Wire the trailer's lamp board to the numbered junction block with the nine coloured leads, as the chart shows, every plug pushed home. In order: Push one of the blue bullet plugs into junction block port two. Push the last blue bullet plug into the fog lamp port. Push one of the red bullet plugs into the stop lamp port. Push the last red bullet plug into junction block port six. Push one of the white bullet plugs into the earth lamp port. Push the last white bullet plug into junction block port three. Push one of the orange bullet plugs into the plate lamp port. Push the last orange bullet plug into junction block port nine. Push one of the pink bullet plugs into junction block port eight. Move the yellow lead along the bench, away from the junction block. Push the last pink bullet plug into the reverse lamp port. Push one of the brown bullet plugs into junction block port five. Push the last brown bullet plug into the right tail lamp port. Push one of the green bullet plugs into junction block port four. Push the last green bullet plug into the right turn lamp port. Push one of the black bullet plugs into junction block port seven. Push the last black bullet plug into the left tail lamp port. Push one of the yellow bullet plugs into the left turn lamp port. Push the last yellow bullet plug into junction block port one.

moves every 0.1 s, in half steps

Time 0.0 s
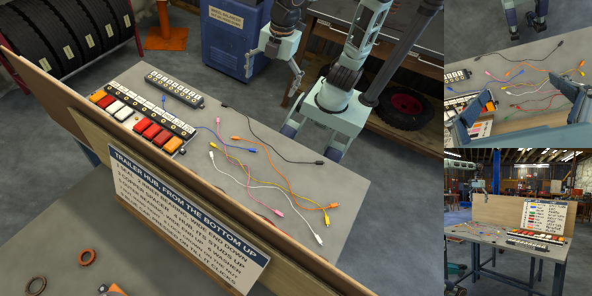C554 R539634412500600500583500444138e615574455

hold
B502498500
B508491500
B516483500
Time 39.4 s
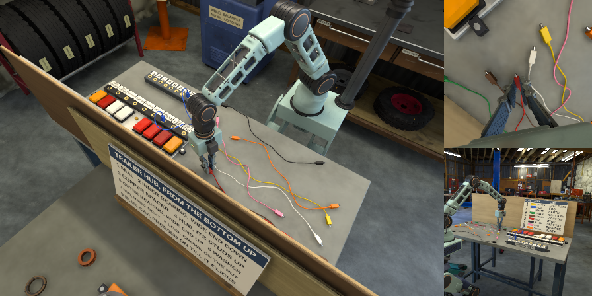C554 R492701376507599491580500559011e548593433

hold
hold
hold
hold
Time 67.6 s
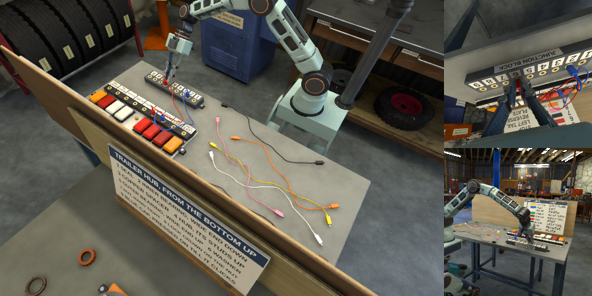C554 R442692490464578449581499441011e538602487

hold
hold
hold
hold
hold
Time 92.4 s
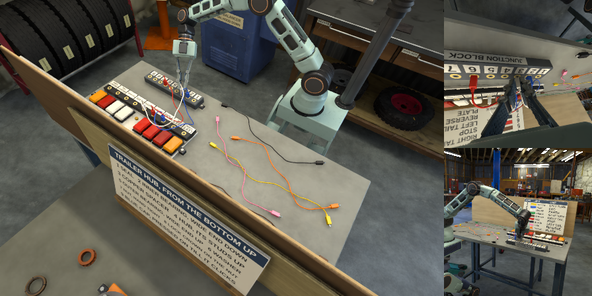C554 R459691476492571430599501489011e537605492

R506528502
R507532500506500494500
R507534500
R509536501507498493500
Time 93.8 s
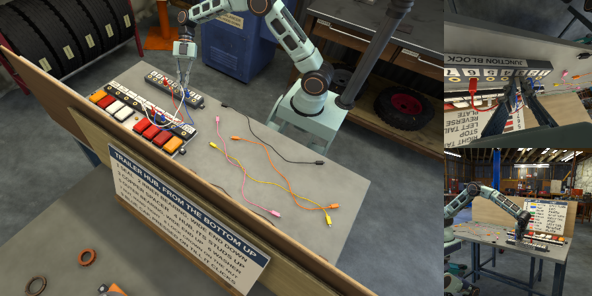C554 R459692476492571430599500489011e537605492

R497496501
R497494501
hold
hold
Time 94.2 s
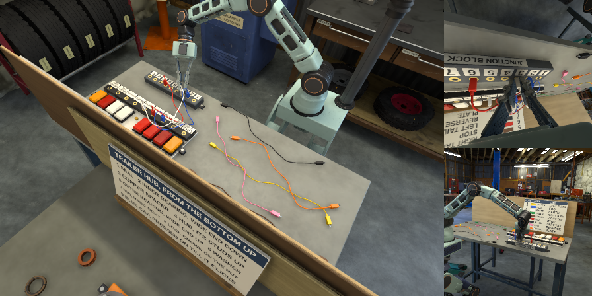C554 R459692476492571430599500489011e537605492

R500500500500500500500
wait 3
R500500500500500500510
hold
hold
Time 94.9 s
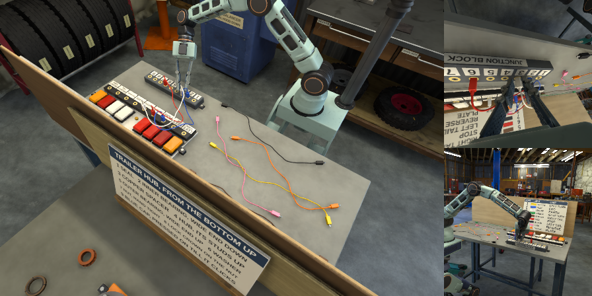C554 R459692476492571430599500489022e537605492

hold
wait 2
R501480503499500502500
R501460506
R503444507
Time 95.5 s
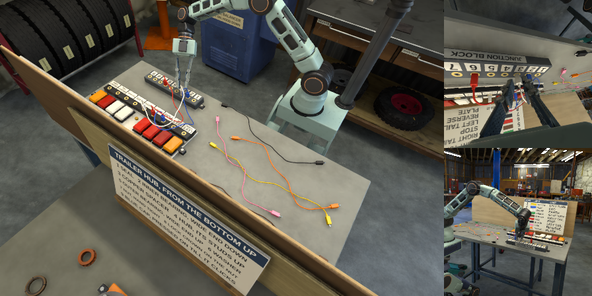C554 R459688476492571430599501489022e538604492

R504436508
R509426511
R512420515
R517426521
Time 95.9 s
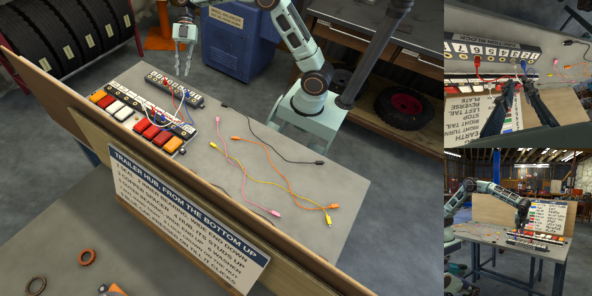C554 R461672479492571430599501489022e543599490

R521436529
R524454533
R521468529498500499500
R512484518
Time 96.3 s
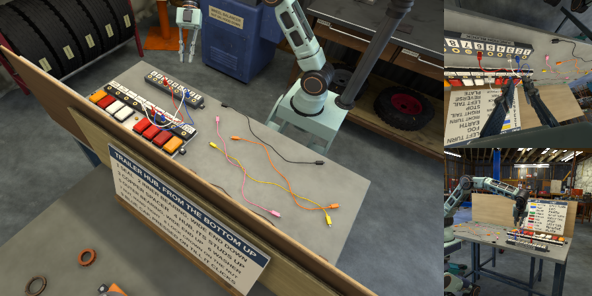C554 R466661485492571430599501489022e547596491

hold
hold
hold
hold
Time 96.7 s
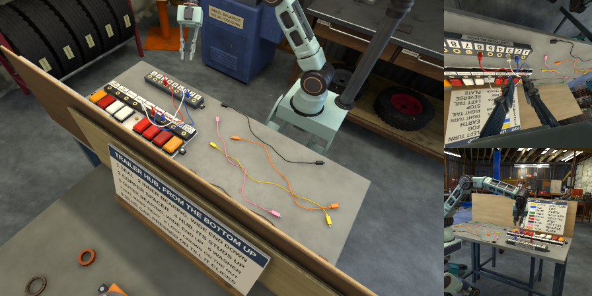C554 R467660486492571430599500489022e547596492

B494496500
B485490500
B474483500
B464478500
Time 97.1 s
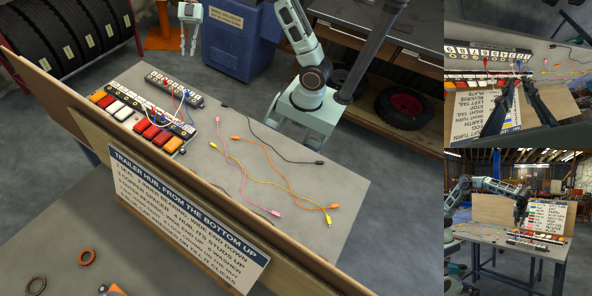C554 R467660496492571430599500489022e547596499

B457473500
B452469500
B449467501
B448467501
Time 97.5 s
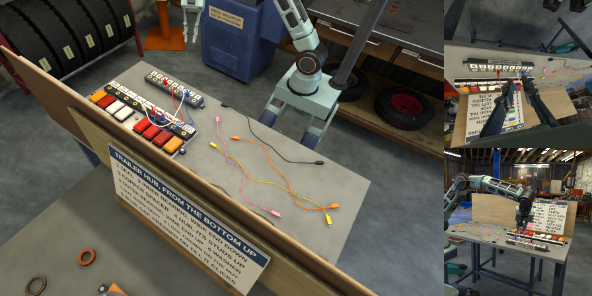C554 R468660521492571430599500489022e548596523

B450468500
B455471500
B460475500
B468480500
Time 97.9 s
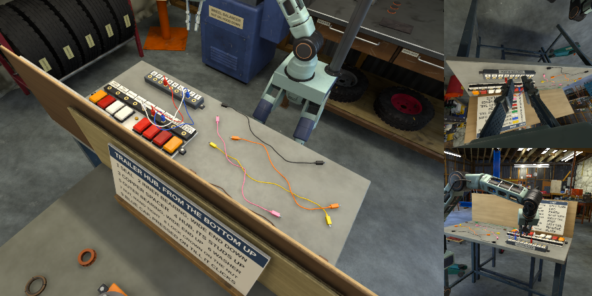C554 R469660545492571430599500489022e549596548

B480487500
B490493500
hold
hold
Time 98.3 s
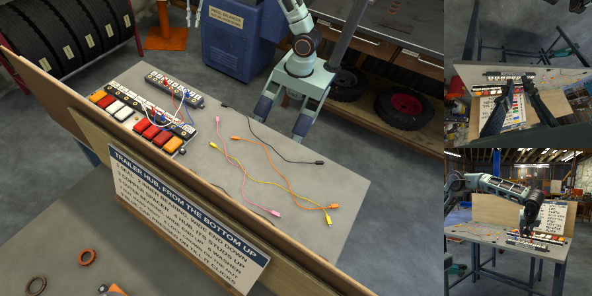C554 R469660549492571430599500489022e549597555

hold
hold
R502500497502500501506
R509500480505496503500
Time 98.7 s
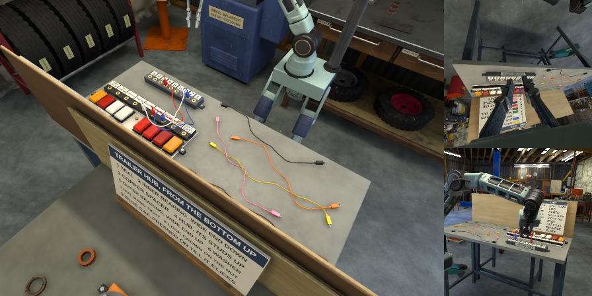C554 R469660548492571431599501489026e550596554

R517498461509490508500
R524498439515484513500
R532498425520482516500
R532498413524480518500
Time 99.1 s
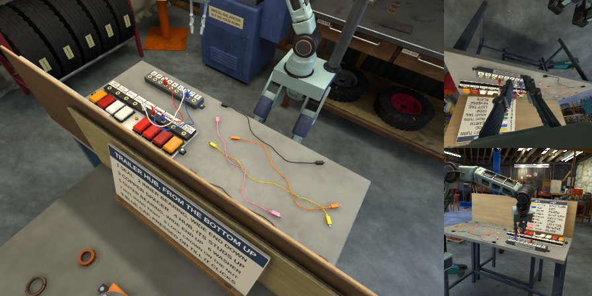C554 R475660534492579439599512502028e558587545

R530500409524480518500
R524502408524480518500
R519504407524478518500
R517504403524478518500
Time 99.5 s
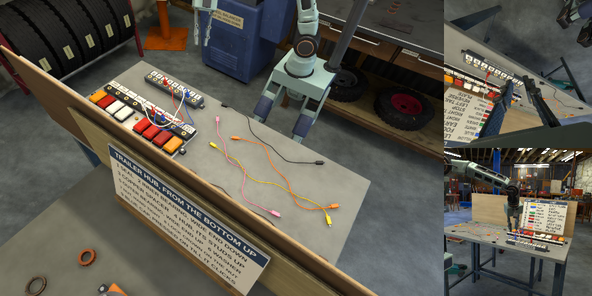C554 R480661513488587453595524522028e571579532

R514506404524480518500
R512506404524480518500
R511508401524478518500
R511510401524478518500
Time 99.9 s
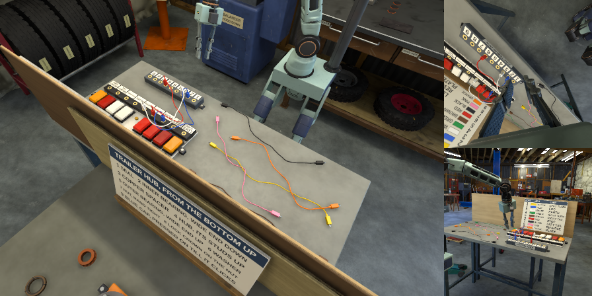C554 R483663491482593467585531542028e579576524

R513510402524480518500
R515510406521480519500
R520510402523478520500
R525512406524478518500
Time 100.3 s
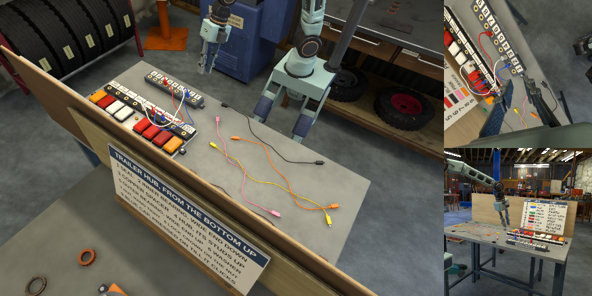C554 R487665470472594481572534561028e583575519

R532512406524478518500
R541514412523480520500
R547516416521480519500
R557516423522478517500
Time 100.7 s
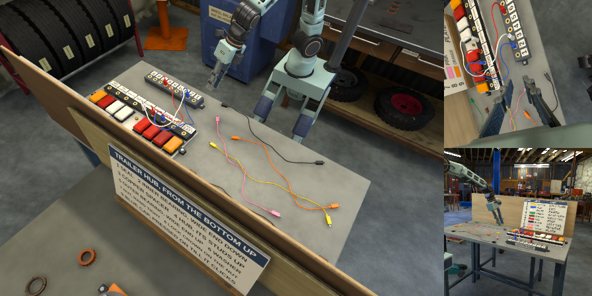C554 R496668450461592492557531577028e584575514

R566518431524478518500
R575518435523478520500
R575522439524480518500
R571528442524480518500
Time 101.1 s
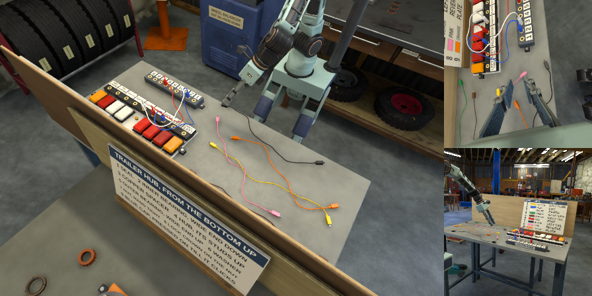C554 R513673436448585501539522590028e584576508

R566536441522478517500
R560546439522478517500e465524438
R551554438524480518500
R538560441522480517500
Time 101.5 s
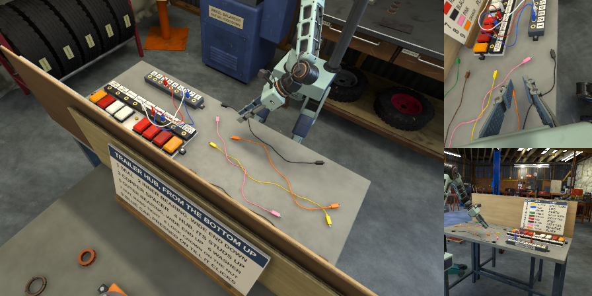C554 R525683423436576507522509597028e577581494

R529560447520480516500
R521552459515484513500
R516536470510490509500
R507518486
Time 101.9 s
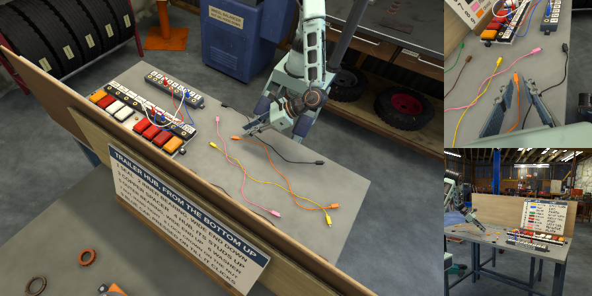C554 R529693414429569508511500599028e573590478

R503506495502498501500
R500500500500498500500
hold
R497500501
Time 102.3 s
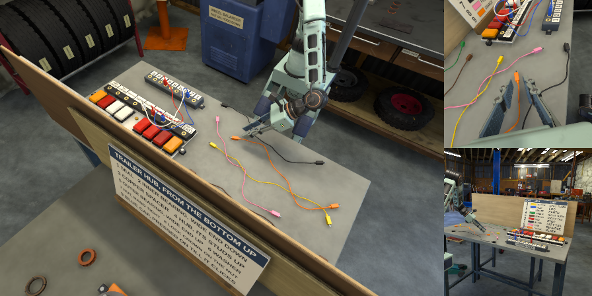C554 R529694414428569508511500599028e573590477

R490508500
R480516501498502499500
R476522500
R476522500500502500500
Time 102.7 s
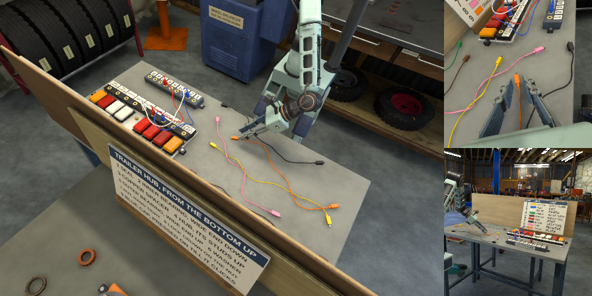C554 R525697414429570508512500599028e571592476

R479518498
R484514499
R487512501
R490508500
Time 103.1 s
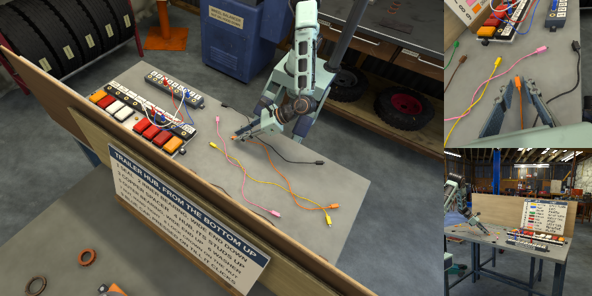C554 R522700414429570509512500599028e569594474

R496504499
hold
R500500500
hold
R500500500500502500472
hold
